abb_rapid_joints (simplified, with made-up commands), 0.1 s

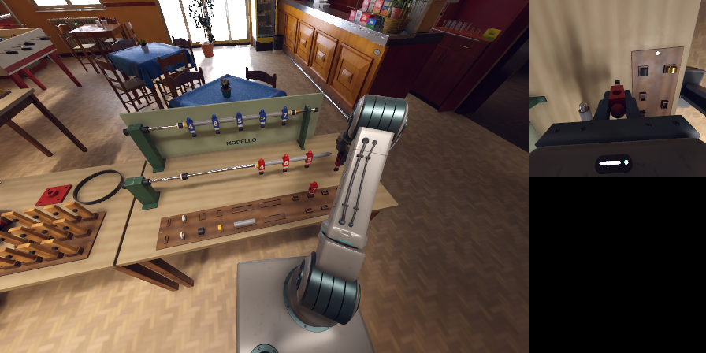R joints 26 46 -4 80 4 55 52, 591 -285 151, -1 1 -100, -99 -13 1, 23. Torso joints 537. Base. Camera 1 143 765, 65 -6 -76, -9 -100 0
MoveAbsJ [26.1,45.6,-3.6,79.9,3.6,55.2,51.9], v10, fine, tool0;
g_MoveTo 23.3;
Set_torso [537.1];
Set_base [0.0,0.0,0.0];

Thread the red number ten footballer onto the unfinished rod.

MoveAbsJ [25.0,52.3,-3.8,68.0,3.8,60.0,53.3], v500, fine, tool0;
g_MoveTo 0.2;
